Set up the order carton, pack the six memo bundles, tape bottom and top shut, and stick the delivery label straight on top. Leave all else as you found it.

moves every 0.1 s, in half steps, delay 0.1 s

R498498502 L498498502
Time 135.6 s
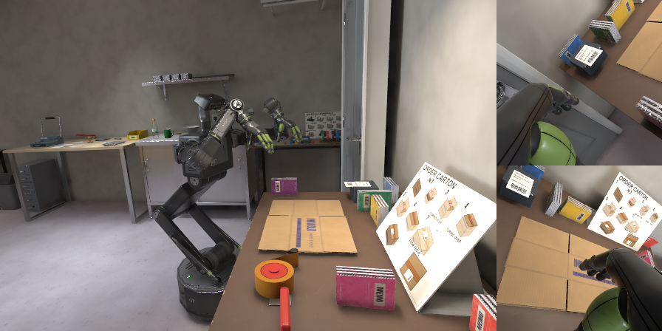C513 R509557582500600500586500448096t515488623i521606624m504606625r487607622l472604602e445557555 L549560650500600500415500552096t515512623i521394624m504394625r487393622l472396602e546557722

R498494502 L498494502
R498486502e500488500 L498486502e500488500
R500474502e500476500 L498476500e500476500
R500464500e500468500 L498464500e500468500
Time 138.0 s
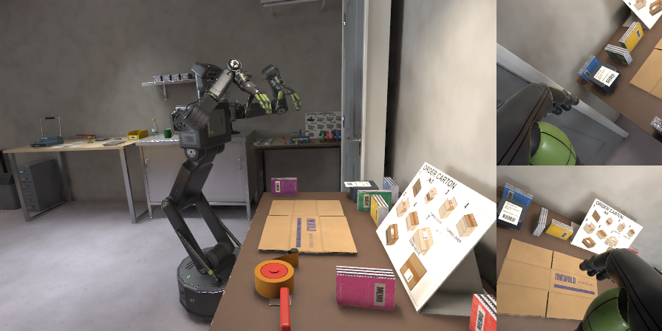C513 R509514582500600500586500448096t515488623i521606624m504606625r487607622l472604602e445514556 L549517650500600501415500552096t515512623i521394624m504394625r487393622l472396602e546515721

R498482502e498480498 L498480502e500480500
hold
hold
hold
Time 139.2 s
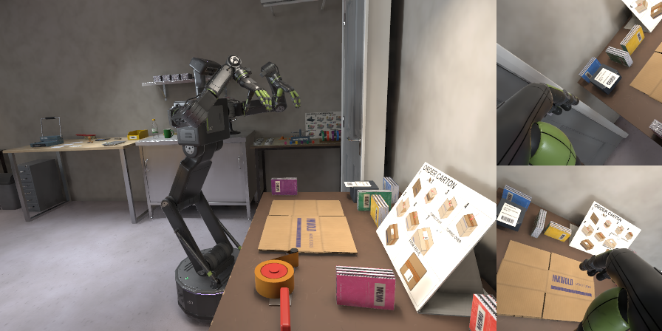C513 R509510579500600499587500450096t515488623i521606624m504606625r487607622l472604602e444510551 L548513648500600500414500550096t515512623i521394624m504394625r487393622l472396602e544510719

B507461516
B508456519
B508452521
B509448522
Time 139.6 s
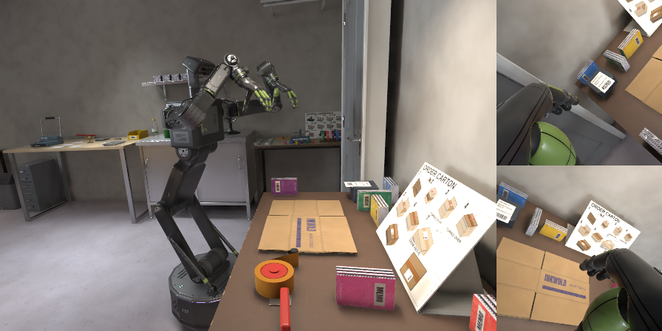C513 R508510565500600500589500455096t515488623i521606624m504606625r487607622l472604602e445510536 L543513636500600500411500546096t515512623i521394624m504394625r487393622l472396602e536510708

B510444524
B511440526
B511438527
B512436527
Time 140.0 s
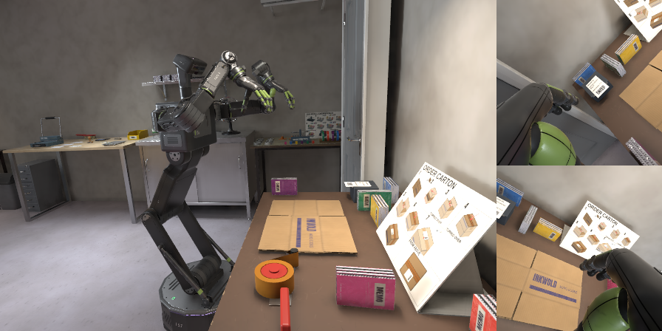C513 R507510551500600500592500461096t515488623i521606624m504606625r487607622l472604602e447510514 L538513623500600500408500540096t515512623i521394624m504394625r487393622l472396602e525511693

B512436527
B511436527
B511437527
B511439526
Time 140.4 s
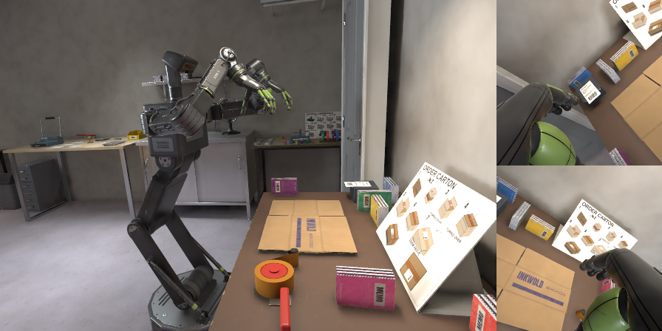C513 R508510527500600500595500469096t515488623i521606624m504606625r487607622l472604602e451510489 L532513602500600500405499531096t515512623i521394624m504394625r487393622l472396602e514511674

B511442525
B510445524
B509449522
B508452520
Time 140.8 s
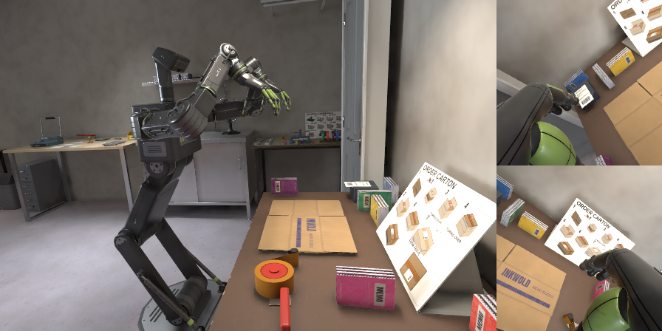C513 R510510511500600500597500476096t515488623i521606624m504606625r487607622l472604602e457510467 L529513588500600501403500525096t515512623i521394624m504394625r487393622l472396602e505510656

B507457518
B506464515
B505471513
B504477510
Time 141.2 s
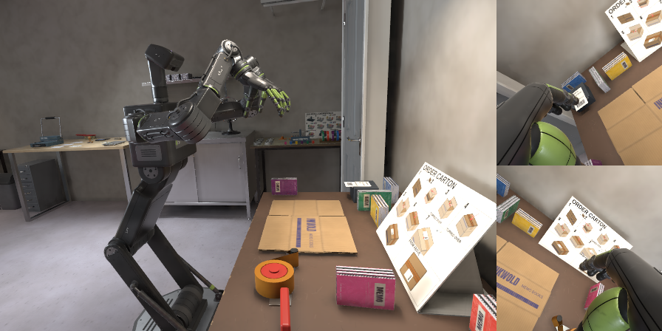C513 R513510496500600500598500482096t515488623i521606624m504606625r487607622l472604602e462510451 L527513574500600501402500519096t515512623i521394624m504394625r487393622l472396602e499510642

B503483507
B502490504
hold
hold
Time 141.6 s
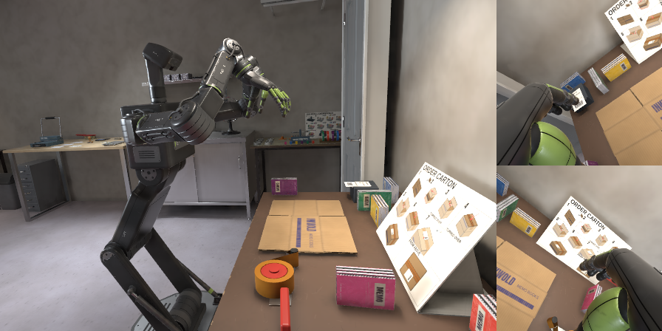C513 R515510492500600500599500484096t515488623i521606624m504606625r487607622l472604602e464510444 L527513570500600501401500517096t515512623i521394624m504394625r487393622l472396602e497511636

hold
hold
hold
hold
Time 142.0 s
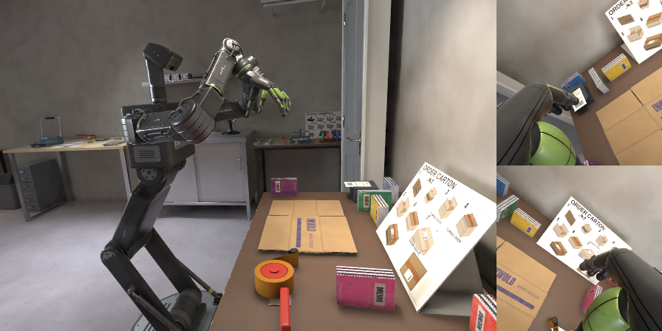C513 R514510493500600500599500484096t515488623i521606624m504606625r487607622l472604602e464510444 L527513571500600500401500517096t515512623i521394624m504394625r487393622l472396602e497510636

R518536517503484494500t500508501i500493501m500492500r500492500l500494503e488510486 L489538480499500494500t500492501i500507501m500508500r500508500l500506503e494506513
R537572537503468490500t500512501i500488501m500488500r500488500l500491505e477522475 L478580467498500488500t500489501i500512501m500512500r500512500l500509505e488508529
R543586542503464490500t500512501i500487501m500488500r500488500e482540481 L475594462498500488500t500488501i500513501m500512500r500512500e489500525
R543586542506464489500t500512500i500488500m500488500r500488500l501494503e495560493 L475594460498500488500t500488500i500512500m500512500r500512500l501506503e494496515
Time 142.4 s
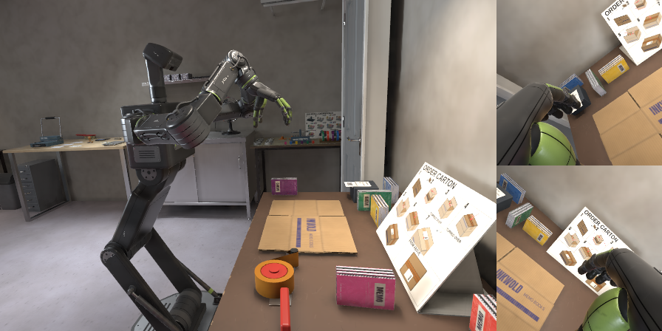C513 R520520498504600501600496499085t515497624i521596626m504597625r488597622l472598606e462512441 L524525566505600500402505517085t515503624i521404626m504403625r488402622l472402606e496511639

R545588543506462489500t500512500i500489500m500488500r500488500l501492503e499574504 L475594460496500487500t500488500i500511500m500512500r500512500l501508503e500514498
R545588541506462489500t500513500i500489500m500488500r500488500l501490502 L475594460496502487500t500487500i500511500m500512500r500512500l501510502
R545586543506464487500t500513500i500489500m500488500r500488500l500489501 L475594460498502488500t500487500i500511500m500512500r500512500l500511501
R545588543506464487500t500511500i500489500m500488500r500488500l500488500 L475594460498500486500t500489500i500511500m500512500r500512500l500512500
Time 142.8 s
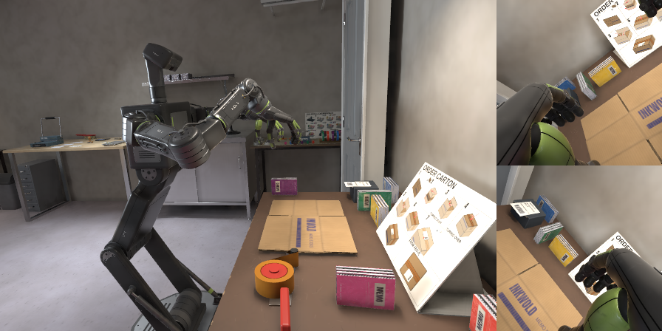C513 R531539507510599507596488526057t515511624i521582626m504583625r488583622l473587609e461526441 L520546557515599498403515517057t515489624i521418626m504417625r488417622l473413609e496515639

R545588543504462488500t500510500i500488500m500488500r500488500l500488500 L475594460498500486500t500497500i500502500m500501500r500506500l500507500
R545588543504462488500t500509500i500487500m500488500r500488500l500487500 L475594460498500488500t501483497i500509499m500505499r500505500l500507500e508558457
R545588543506464487500t500509500i500494500m500495500r500495500l500489500 L475594460496500487500t500498500i500503500m500503500e504558456
R547588541506464487500t500503500i500495500m500495500r500495500l500495500 L477594462496500485500i500502500m500501500e500562456
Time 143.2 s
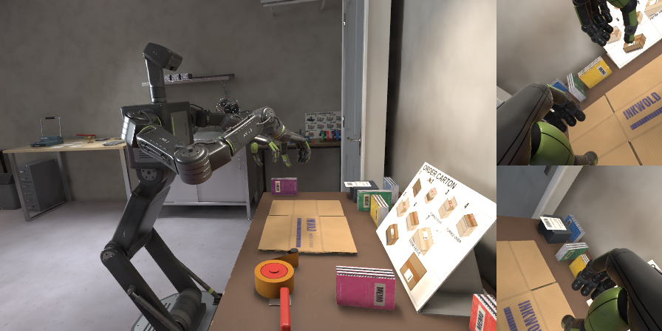C513 R541558516515598514584480551030t515523624i521568626m504569626r488569622l473572609e462538446 L515567548525597496405525517036t516476624i521427625m504424625r488426622l473423609e499528630

R545590541506464489500t500503500m500497500l500497500 L477596464498500488500t501487497i500509498m500506499e494566455
R541590538504468488500t500502499i500496499m500498499l500499500 L479596465498502488500t500502500i500499500m500501500
R532592533503474490500t501512497i500493498m500496499 L482598471497502490500i500499500
R523598525503480492500t500503499i500498499m500499499 L487598480499500492500
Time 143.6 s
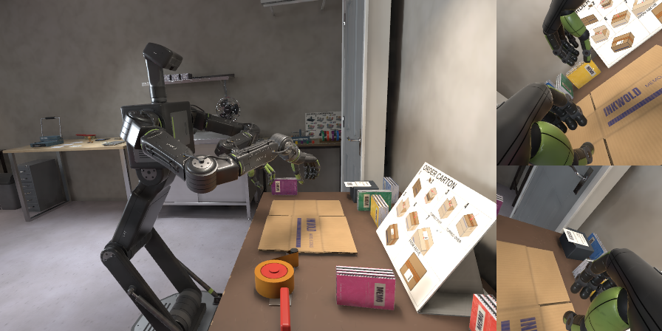C513 R551576524518596521568473568023t515527624i521565626m504565625r488566622l473568609e465547454 L511586541533594494407534517024t516470623i521433624m504429625r488427622l473425609e498542620

R514600516503486494500t501508498i500497499m500497499 L491598489
R507598509501492496500t499495502i500504501m500501501 L493594495498500498500
R501560504 L496558499e486526496
hold
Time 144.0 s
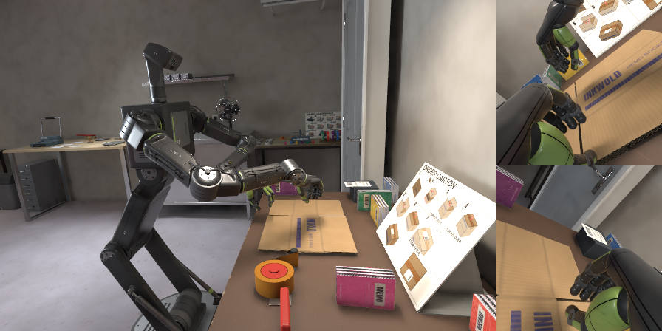C513 R555597528519595525559469575013t516534623i521561624m504563624r488565622l473567609e465557464 L510607537537593494409537517036t515479624i521428625m504428625r488427622l473425609e492555616

L498498500
hold
R498498502
hold
L500496502
hold
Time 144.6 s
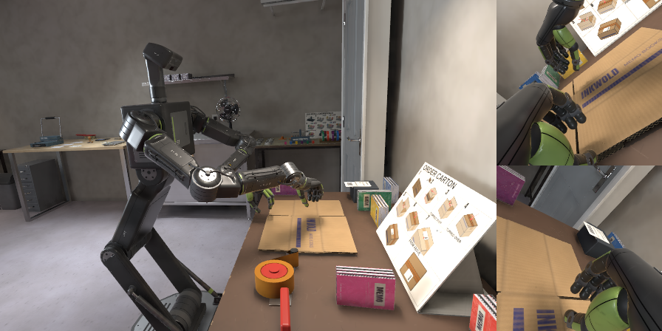C513 R555600528519595524559469575021t515529625i521564625m504564625r488565622l473567609e465558465 L509610537537593493409537516036t515479624i521428625m504428625r488427622l473425609e492556616

L498496502
hold
hold
R494538503 L500520502
R489576507 L499540504
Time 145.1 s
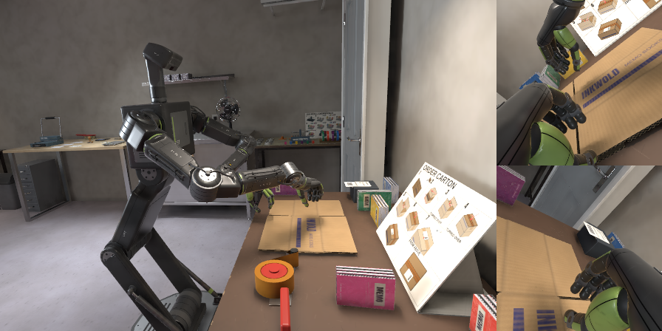C513 R555601528520595524559469575021t515529625i521564625m504564625r488565622l473567609e465558465 L510610537537593493409538516036t515479624i521428625m504428625r488427622l473425609e492556616

R489578507 L501542504
R494556503500500500500 L504534503e495510495
R496540501 L502528500
R496530501 L502520498
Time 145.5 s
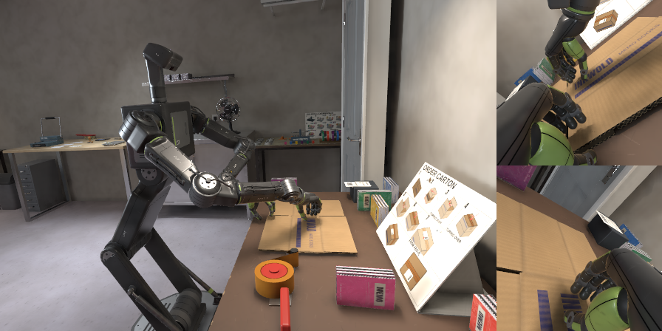C513 R553615529519595525559469575021t515529625i521564625m504564625r488565622l473567609e463565470 L510618538537593493409537516036t515479624i521428625m504428625r488427622l473425609e490559616

Rt500499500 L500510500
R496518501
hold
Rt500495501 Lt500501501
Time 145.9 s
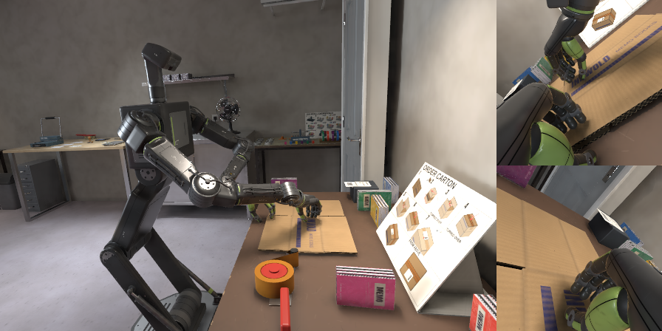C513 R553617528519595525559469575017t515532623i521564625m504564625r488565622l473567609e463566472 L510621537537593493409538516035t515478624i521428625m504428625r488427622l473425609e489560615

L504502503
Rt500494502 L510502501t500501501
R495514503 L516502500
Rt500493502 L520502499t500502500
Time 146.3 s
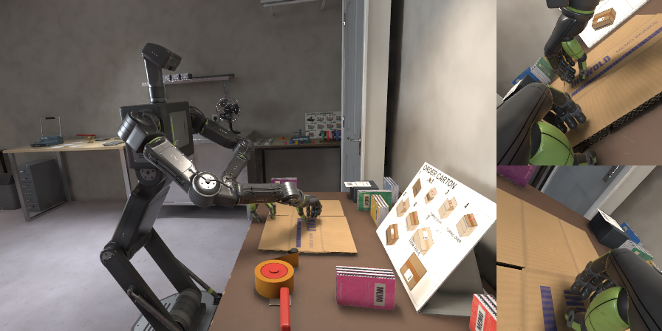C513 R554617528519595524559469575018t515532623i521564625m504564625r488565622l473567609e463565472 L511621537537593493409537516035t515478624i521428625m504428625r488427622l473425609e490560615

R495514503 L520502499
Rt500493502
Rt500492502
L502502502
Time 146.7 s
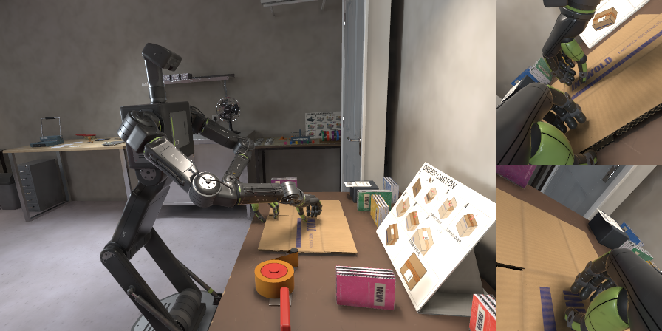C513 R554617529519595525559469575019t515531624i521564625m504564625r488565622l473567609e463565472 L514621537536593493409537516036t515479624i521428625m504428625r488427622l473425609e490559615

hold
Rt499492502 L502502502501500496500
L498496502498500484500t499501501
Rt499491502 L494490501494500469500e492514487
L492486503493500461500e490516483
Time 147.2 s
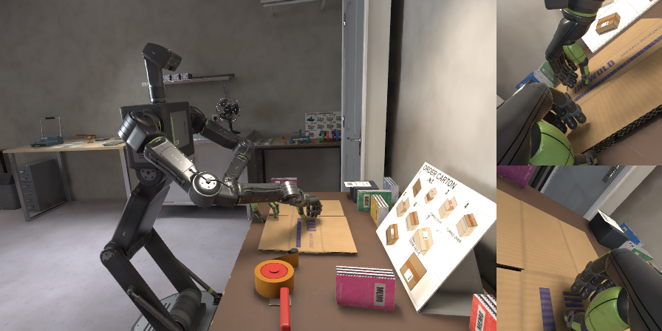C513 R554617529519595525559469575020t515530624i521564625m504564625r488565622l473567609e463565472 L514620537544590492412544516037t515480625i521428625m504428625r488427622l473425609e490560615

L492486503493500461500t500499500e488520482
L494486501493498463500
Rt499491501 L498484502493500467500e481526489
L504482501495500477500t501497499e486518500
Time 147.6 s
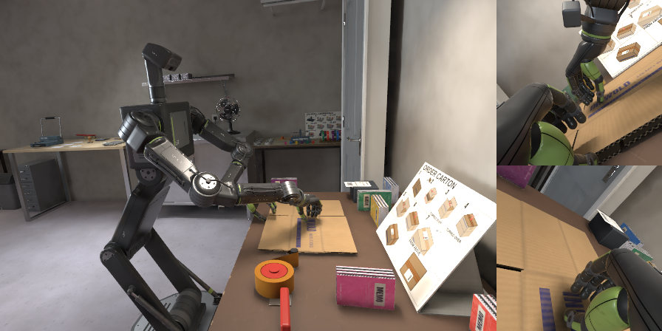C513 R554617529519595525559469575020t515530625i521564625m504564625r488565622l473567609e463565472 L514617537565575489426566513039t514481625i521428625m504428625r488427622l473425609e487564611

L512482500498500488500e493506505
L523480497t501493498
Rt500490502 L533478496500500502500t501490498
Rt502489502 L541472494502498512500t502487498
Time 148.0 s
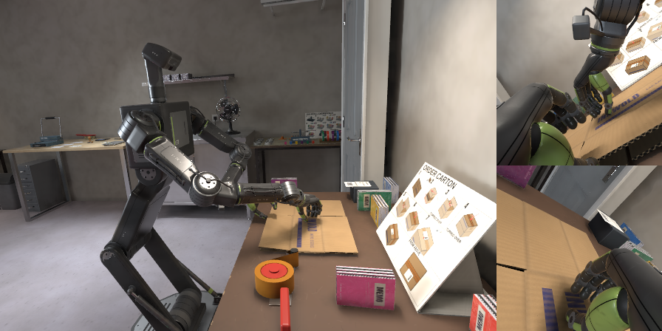C513 R554617529520595525559469575019t513531624i521564625m504564625r488565622l473567609e463565473 L515613537573567487434574512044t514487625i521428625m504428625r488427622l473425609e485566612

L546466492505498521500t502485499
Rt504487503 L547466492504500527500t502485499
Rt505487503 L544470492506500533500t501497500e528454514
L544472492507500535500t500504501e529452510
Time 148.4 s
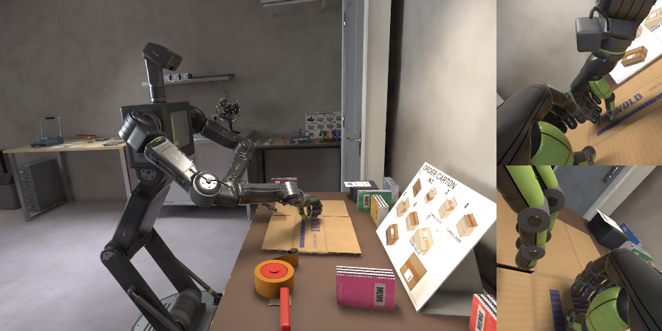C513 R554617529520595525559468574018t513531624i521564625m504564625r488565622l473567609e463565473 L525608535560580490422560514030t516473623i521428625m504428625r488427622l473425609e490560615

Rt505486502 L544476492506502533500e523458505
Rt505486502 L527486496501500520500t499504501e512476504
Rt506485502
L498498502500500500500
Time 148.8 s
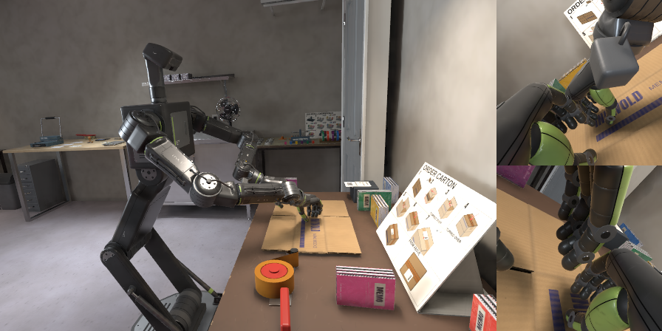C513 R554617529520595525559468575019t513531624i521564625m504564625r488565622l473567609e463565472 L532604534543590492412544515035t515478624i521428625m504428625r488427622l473425609e495551616

Rt506485502
hold
Rt507485502
R488506500t507484502 L479502505501502504500
R488490500 L445508515503502508500
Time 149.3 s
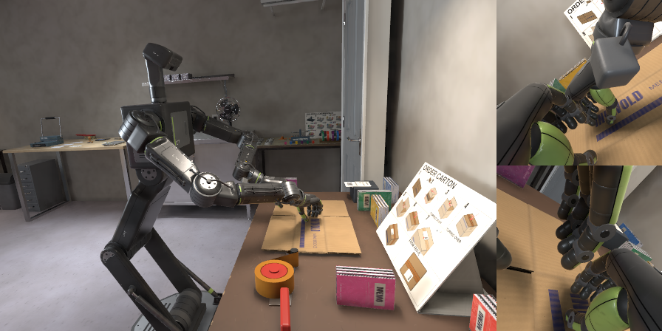C513 R554617529520595525559468575019t514530624i521564625m504564625r488565622l473567609e463565472 L532604534543590492411544515036t515479625i521428625m504428625r488427622l473425609e495551616

R502478498 L423520520503502510500e490516515
R527470498t502492501 L419532519e485524508
R532472500500502500500t497507500 L438530514499500504500e485524504
R516484502t495512499 L471514508
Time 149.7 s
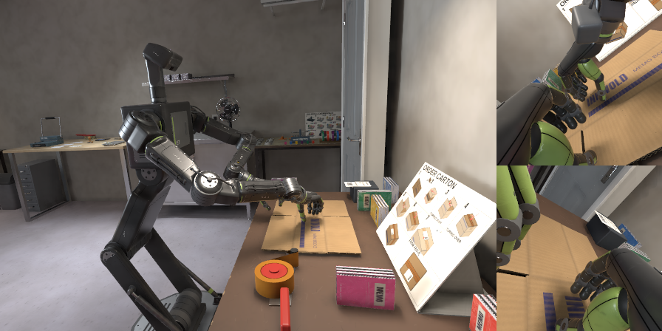C513 R556613529519595524559469575034t520515626i521564625m504564625r488565622l473567609e465563473 L518609537538592493409538517036t515479625i521428625m504428625r488427622l473425609e492555619

Rt495512498
Rt497508498
hold
hold
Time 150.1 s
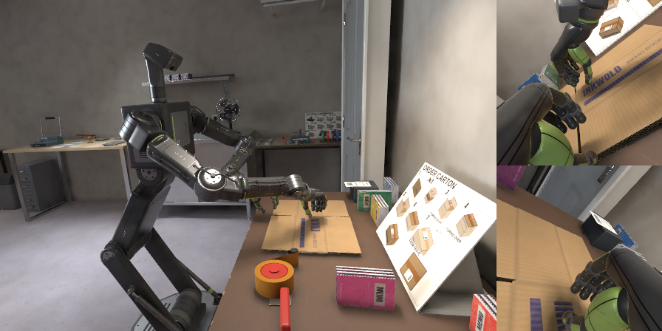C513 R559612529519595524559469574023t516527625i521564625m504564625r488565622l473567609e467562474 L514611538537593493409537517036t515479625i521428625m504428625r488427622l473425609e491557619

hold
R496496499
L498500500
hold
L498498500
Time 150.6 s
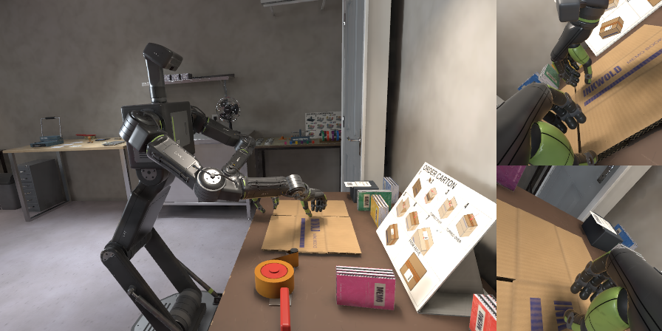C513 R558612529519595524559469574021t515529624i521564625m504564625r488565622l473567609e466562473 L514611538537593493409537517036t515479625i521428625m504428625r488427622l473425609e491557619

hold
R498500502 L498502500
R492516499 L500524498
R488532496 L501546496
R490532497 L503546496
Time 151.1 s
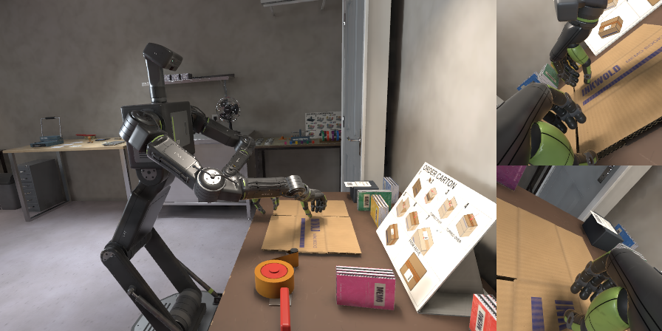C513 R558613529519595524559469574021t515529624i521564625m504564625r488565622l473567609e466563474 L515613538537593493409538517036t515479625i521428625m504428625r488427622l473425609e490558619

R494522499 L505534497e495510491
R496514501 L502518500
Rt500498501
hold
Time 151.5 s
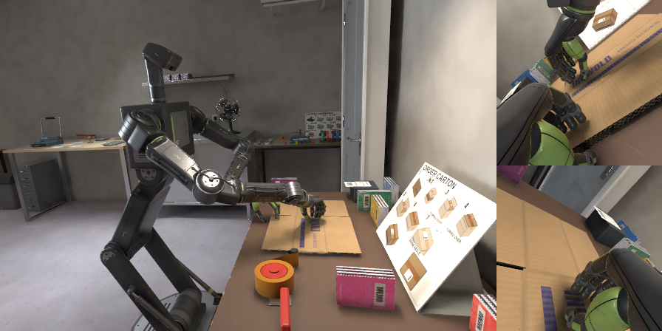C513 R557617528520595524560469574018t515531623i521564625m504564625r488565622l473567609e465564475 L515621537537593493409538517036t515478624i521428625m504428625r488427622l473425609e489561617

Rt500496502
Lt500501500
Rt499496502 L508500501
Rt499495502 L514500500t500502500
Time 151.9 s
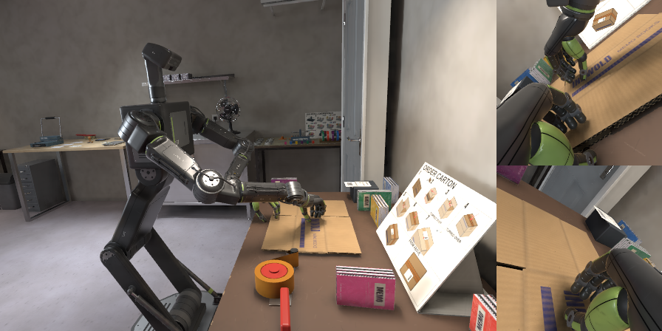C513 R557617528519595524560469574018t515531624i521564625m504564625r488565622l473567609e466564476 L515621537537593493409537517035t515478624i521428625m504428625r488427622l473425609e489561617

L514500498
Rt499495501 L512500498
Rt499494501 L508500499
L504500501
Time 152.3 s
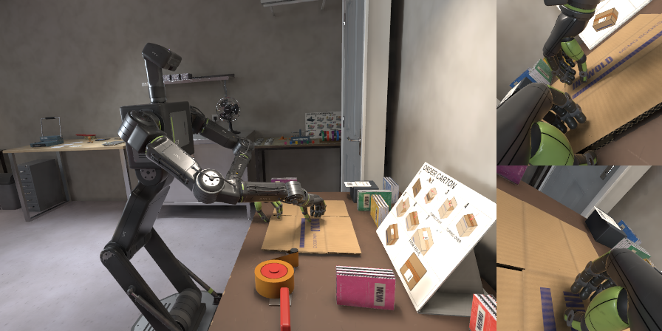C513 R557617528519595524559469574019t515530625i521564625m504564625r488565622l473567609e466564476 L518621537537593493409537517037t515480624i521428625m504428625r488427622l473425609e489560617

hold
hold
Rt499494500 L504500501t500499500
L506500499
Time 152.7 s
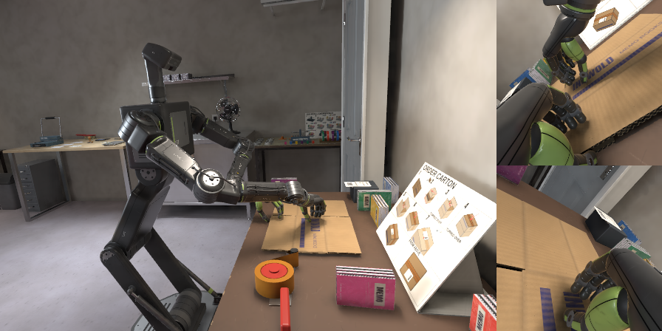C513 R557617528519595524559469574020t515530625i521564625m504564625r488565622l473567609e466564476 L519621537537593493409537517037t515480624i521428625m504428625r488427622l473425609e489560617

hold
Rt499494501 L502500500
Lt501499500
Rt499494502
L502500502501500496500t501498500
L500496502498500484500
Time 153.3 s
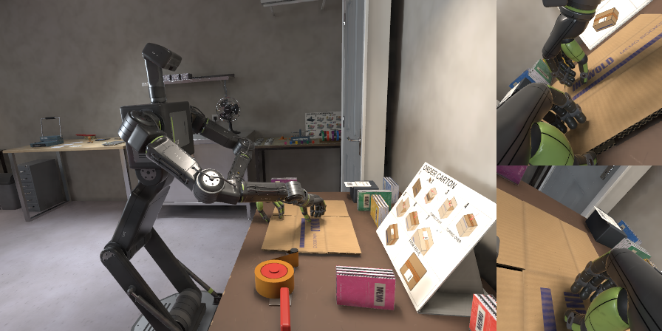C513 R557617528519595524559469574020t515529624i521564625m504564625r488565622l473567609e466564476 L519621536537593493409537517038t515480624i521428625m504428625r488427622l473425609e490560617

L496492501496500471500e493514493
Rt499493502 L494490501493500467500t500497500e491516489
L494488501493500465500t500496500
L494488501493500465500
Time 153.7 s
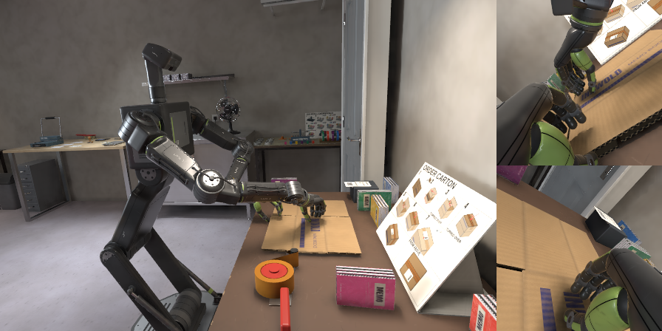C513 R557617528519595524559469574020t515529624i521564625m504564625r488565622l473567609e466564476 L519619537552585490417553516039t515482625i521428625m504428625r488427622l473425609e488562615

Rt499493501 L494490503493500465500t500494499
L496490501493500465500t500493499
L496490501493500465500t500492499
Rt499492501 L496492501493500465500
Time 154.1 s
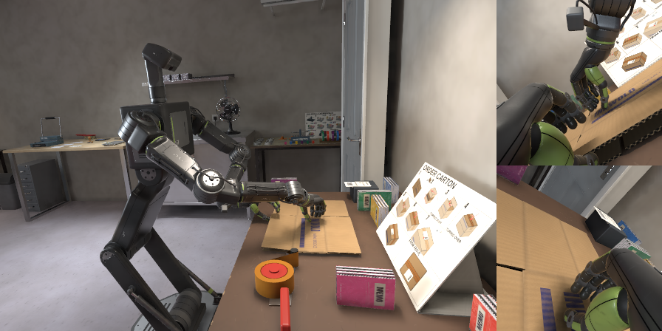C513 R557617528519595524559469574020t515530624i521564625m504564625r488565622l473567609e466564476 L518617537572568486433573513039t515482625i521428625m504428625r488427622l473425609e485567613

L498492502493500467500t501492499e476526487
Rt500492501 L498494500495500479500t501492499e481520493
Lt501491499
Rt500492502 Lt501492499
